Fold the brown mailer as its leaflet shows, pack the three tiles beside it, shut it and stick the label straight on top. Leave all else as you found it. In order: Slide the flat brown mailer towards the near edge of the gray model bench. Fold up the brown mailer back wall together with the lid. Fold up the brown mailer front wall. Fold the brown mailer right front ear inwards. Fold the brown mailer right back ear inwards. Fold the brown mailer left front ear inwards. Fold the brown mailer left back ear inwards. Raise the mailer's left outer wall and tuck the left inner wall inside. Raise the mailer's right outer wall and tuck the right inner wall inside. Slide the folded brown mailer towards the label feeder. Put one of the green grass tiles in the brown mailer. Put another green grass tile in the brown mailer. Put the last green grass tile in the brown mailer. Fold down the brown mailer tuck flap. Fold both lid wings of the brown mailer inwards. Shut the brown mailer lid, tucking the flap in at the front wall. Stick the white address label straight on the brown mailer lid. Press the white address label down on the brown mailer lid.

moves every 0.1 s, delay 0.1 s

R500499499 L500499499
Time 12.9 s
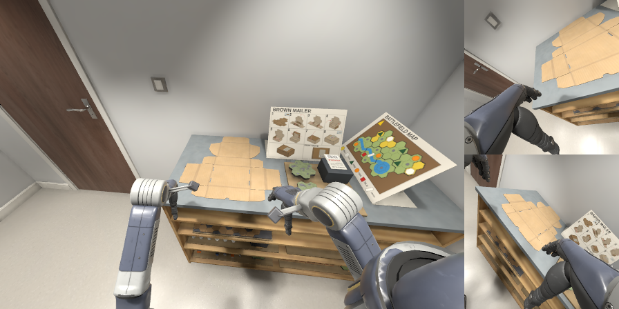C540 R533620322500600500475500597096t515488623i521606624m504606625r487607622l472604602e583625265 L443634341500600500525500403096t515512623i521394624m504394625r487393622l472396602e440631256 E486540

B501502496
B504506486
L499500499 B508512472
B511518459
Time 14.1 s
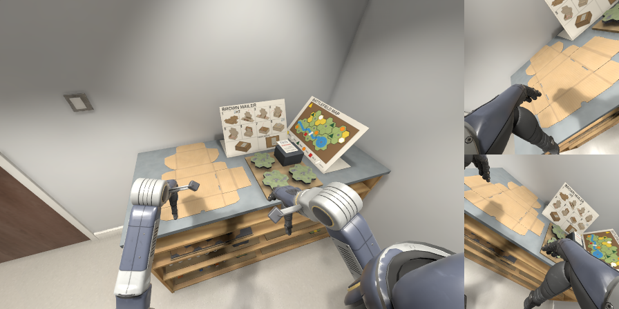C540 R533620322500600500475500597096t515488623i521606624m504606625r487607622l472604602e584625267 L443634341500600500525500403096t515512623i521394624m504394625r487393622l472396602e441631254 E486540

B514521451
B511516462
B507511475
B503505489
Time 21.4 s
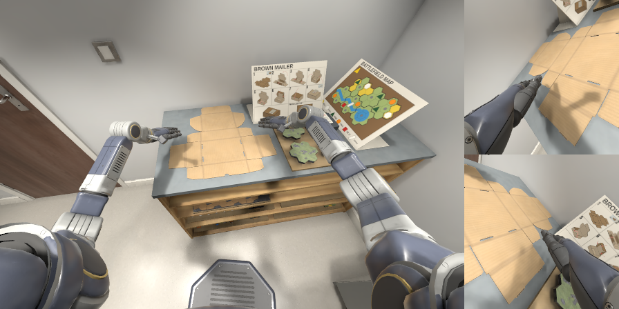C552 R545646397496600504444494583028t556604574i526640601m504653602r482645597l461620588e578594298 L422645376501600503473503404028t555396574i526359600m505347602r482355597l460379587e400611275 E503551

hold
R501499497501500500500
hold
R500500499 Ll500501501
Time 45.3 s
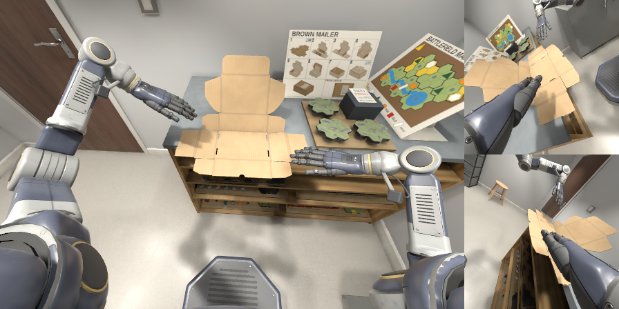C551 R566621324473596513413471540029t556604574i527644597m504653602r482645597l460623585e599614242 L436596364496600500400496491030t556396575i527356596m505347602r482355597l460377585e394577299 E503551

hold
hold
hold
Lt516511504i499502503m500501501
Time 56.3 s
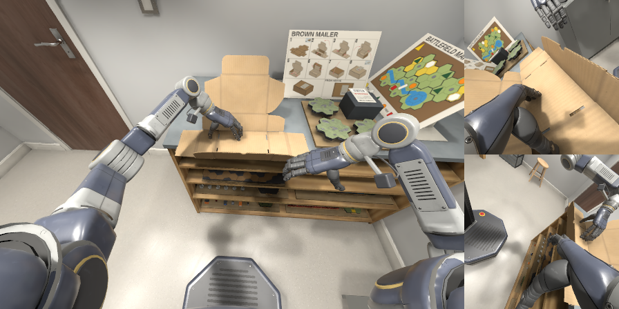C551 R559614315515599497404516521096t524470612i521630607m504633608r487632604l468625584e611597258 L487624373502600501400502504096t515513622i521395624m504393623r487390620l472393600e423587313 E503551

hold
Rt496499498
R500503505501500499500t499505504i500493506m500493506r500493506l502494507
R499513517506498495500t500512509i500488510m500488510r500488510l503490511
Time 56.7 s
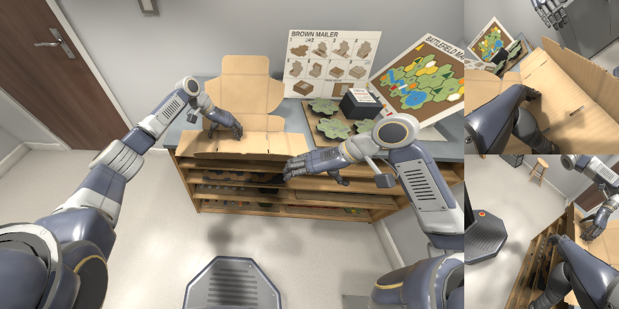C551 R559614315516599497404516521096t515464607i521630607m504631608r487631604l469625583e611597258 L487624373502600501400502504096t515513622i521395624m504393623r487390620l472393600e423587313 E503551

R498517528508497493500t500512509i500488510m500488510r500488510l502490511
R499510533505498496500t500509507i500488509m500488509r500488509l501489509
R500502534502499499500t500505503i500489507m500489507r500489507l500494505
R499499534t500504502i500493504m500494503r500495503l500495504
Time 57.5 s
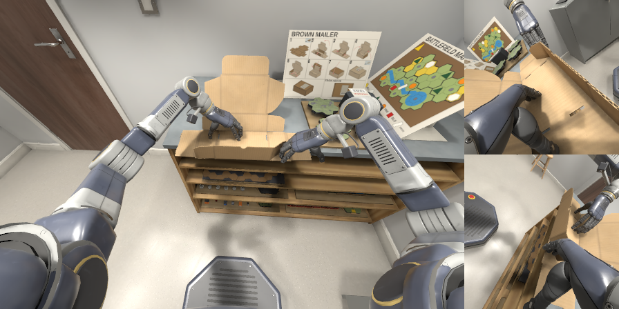C551 R557620342522597505404521517096t515482620i521609623m504610624r487611620l473607600e606592275 L487625373502600501400502504096t515513622i521395624m504393623r487390620l472393600e423587313 E503551

R481500526498495501500t500502501i500505498m499500500l498502499
R477499523497495501500
R474499520497495500500
R473500515497495500500i500502499
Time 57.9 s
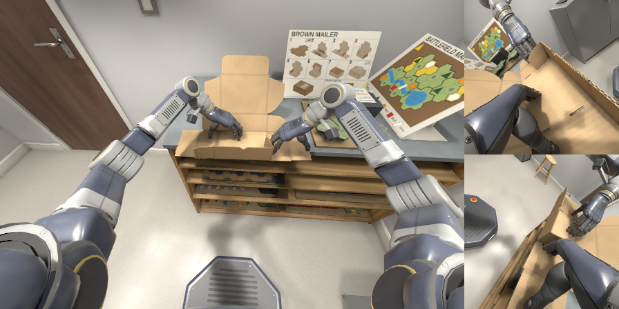C551 R548620353521598502403521509096t515485621i521609623m504608624r487610620l472608600e599587288 L487625373502600501400502504096t515513622i521395624m504393623r487390620l472393600e423587312 E503551

R475500507497496500500m500502499e484492518
R479500497i501504498m500501500e492497508
R482500489500499500500m501500500e497503501
R484500484i501508496m500499500e500506497
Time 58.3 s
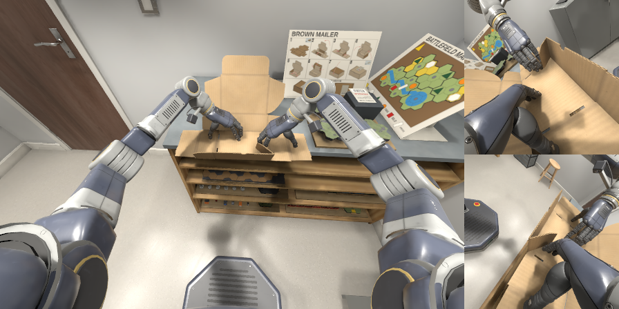C551 R538620354521598499402521503096t515484621i521606624m504610624r487610620l472608600e593584296 L487625373502600501400502504096t515513622i521395624m504393623r487390620l472393600e423587312 E503551

R487500485i501508496e501505497
R494500491i501508496
R503500504i501507496
R514498521i501506495
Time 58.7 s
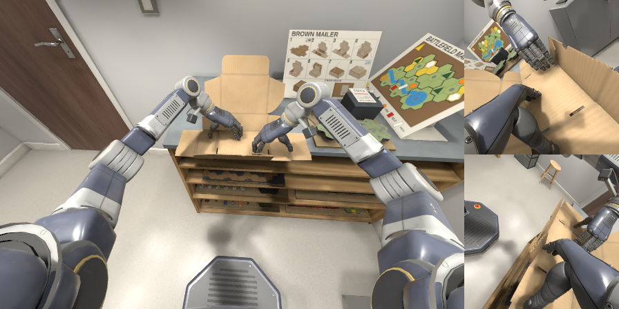C551 R534619350521598500402521503096t515485621i521611622m504609624r487610620l472608600e593586295 L487624373502600501400502504096t515513622i521395624m504393623r487390620l472393600e423587312 E503551

R526496530500501500500i501507495
R536496524500504500500i500500499
R542496515500506500500i500495502
R544496509500508500500i499493504e514492492
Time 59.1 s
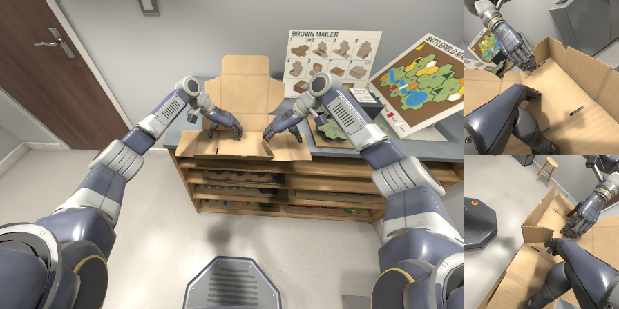C551 R546618360521598498402521507096t515484621i522616619m504609624r487610620l472608600e592582297 L488624373502600501400502504096t515513622i521395624m504393623r487390620l472393600e423587312 E503551

R542496508500510500500e514492491
R538497509500514500500e511494492
R531498512500517499500i500499501
R524499518501517499500
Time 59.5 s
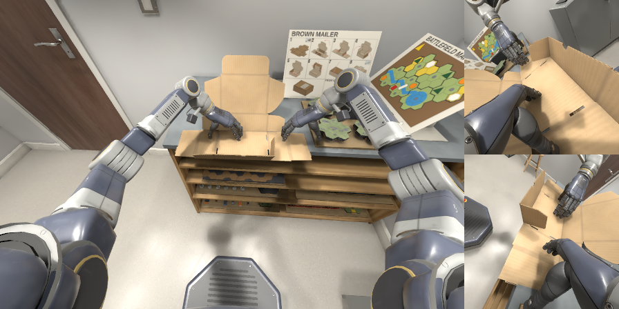C551 R564617364520598494405521525096t515485621i521609622m504609624r487610620l472608600e598580293 L487625373502600501400502504096t515513622i521395624m504393623r487390620l472393600e423587312 E503551

R515500527501517500500
R506501537500518500500
R498502543500518500500
R492503542500517499500
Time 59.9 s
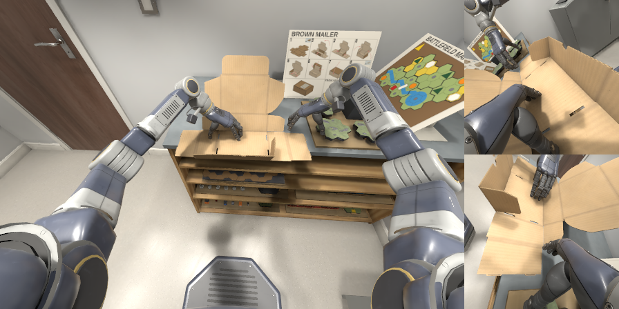C551 R569617378517598489416521549096t515485621i521609623m504609624r487610620l472608600e594576298 L487625373502600501400502504096t515513622i521395624m504393623r487390620l472393600e422587312 E503551

R491503534501514499500
R494502518501507499500
R498500504501502500500
hold
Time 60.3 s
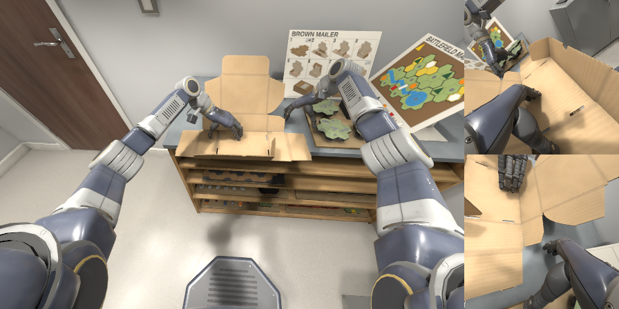C551 R567618389516598486425521563096t515485621i521609623m504609624r487610620l472608600e583570306 L487625373502600501400502504096t515513622i521395624m504393623r487390620l472393600e423587312 E503551

hold
R484504505
R471506507500499500500
R479500494500493499500
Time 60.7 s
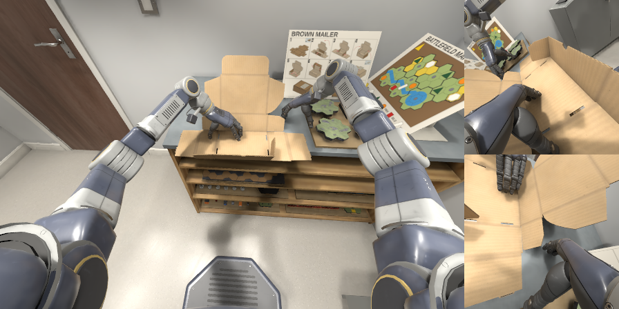C551 R562619391516598487425520563096t515485621i521609623m504609624r487610620l471608600e581571307 L487625373502600501400502504096t515513622i521395624m504393623r487390620l472393600e422587312 E503551

R495492479500488500500e517504491 Lt500501500
R503491473500485500500
R502494472500484500500
R499499472499482500500i501499500
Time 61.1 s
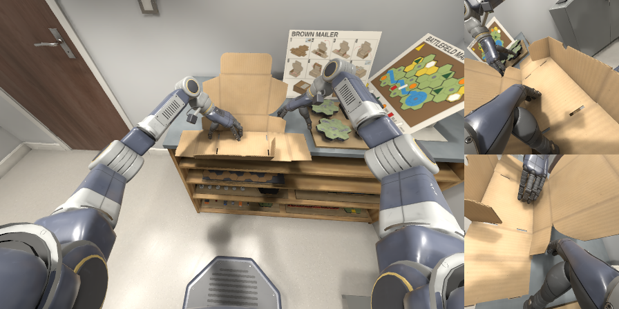C551 R560616383519598490415521548096t515485621i520609622m504609624r487610620l472608600e586573304 L487625373502600501400502504096t515514622i521395624m504393623r487390620l472393600e422587312 E503551

R497504473499481500500
R493505475500483500500
R488505476500485500500
R481504478499487500500e503507495
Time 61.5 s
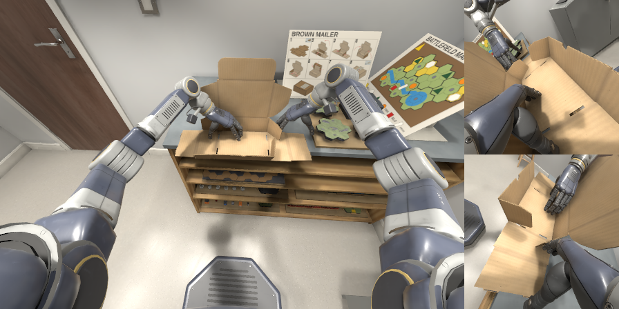C551 R558617371521598496405521524096t515485621i521608623m504609624r487610620l471608600e591578299 L487625373502600501400502504096t515514622i521395624m504393623r487390620l472393600e423587312 E503551

R476503481499489500500e500505498
R472503484499491500500m501500500e496505501
R470503489500492500500
R472503497500494500500m501501500
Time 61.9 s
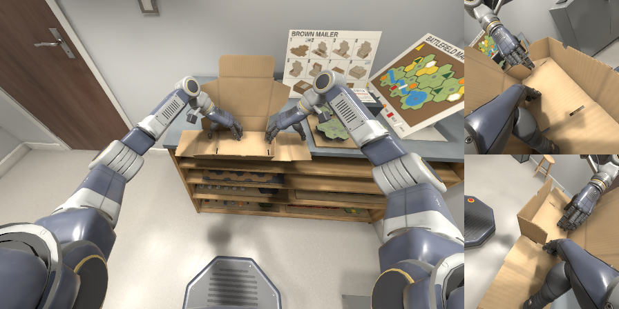C551 R547619363521598498403521508096t515485621i521608623m504609624r487610620l472608600e592581298 L487624373502600501400502504096t515514622i521395624m504393623r487390620l472393600e423587312 E503551

R476502504500496501500l500499500
R483501512
R488500518
R490500521
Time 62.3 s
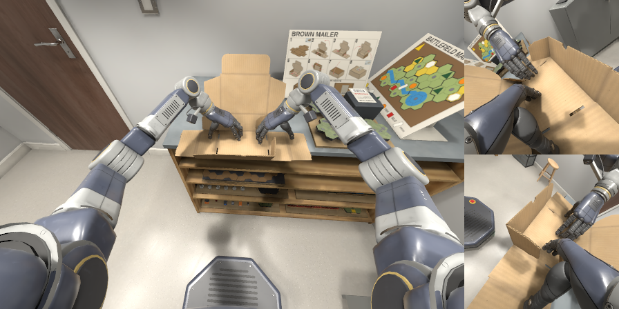C551 R537620367520598500402520503096t515485621i521608623m504610624r487610620l472606600e586581302 L487624373502600501400502504096t515514622i521394624m504393623r487390620l472393600e423587312 E503551

R490500519l500501499
R494500511
R498499502l500501500
R501499490l500500501
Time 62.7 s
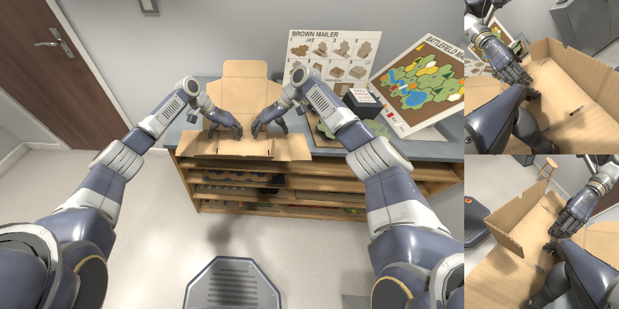C551 R534620373521598499402521503096t515485621i521608623m504610624r488610620l472607600e579577307 L487624373502600501400502504096t515514622i521394624m504393623r487390620l472393600e423587312 E503551

R502499480l500500501
R503499476e518507489
R502499478l500499500
R499498486l499501499
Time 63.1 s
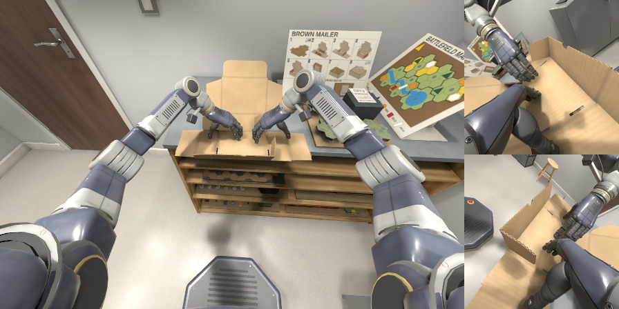C551 R535619365521598500402521503096t515485621i521608623m504610624r487610620l472607600e584580303 L487625373502600501400502504096t515514622i521394624m504393623r487390620l472393600e423587312 E503551

R496497496l499500500
R493497507l499501499
R491497514l500501499
R493498511
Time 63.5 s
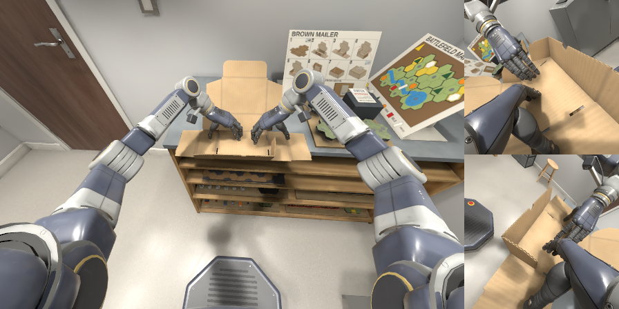C551 R533618365520598500402520503096t515485621i521608623m504610624r487610620l472604602e585580302 L487625373502600501400502504096t515514622i521394624m504393623r487390620l472393600e423587312 E503551

R497499505l500501499
hold
hold
hold
hold
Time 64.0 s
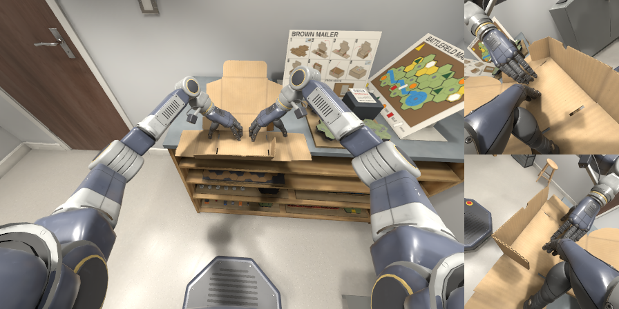C551 R531617367520598500402520503096t515485621i521608623m504610624r487610620l473602604e582579305 L487625373502600501400502504096t515514622i521394624m504393623r487390620l472393600e423587312 E503551

R501496508
R501493516
R500491520
R500491520
